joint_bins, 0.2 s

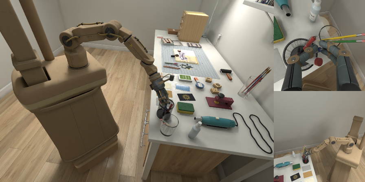R joints 51 65 68 -91 32 165, 315 -476 138, 3 -75 -66, -89 -32 33, 2, tips 0 -9 121, 10 6 122, -10 9 123. Torso joints 464. Camera -113 -727 609, 49 56 -66, 79 -61 7

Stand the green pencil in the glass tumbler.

129 129 128 128 127 129 1 128 128 128 128 128 128 128 128 128 128
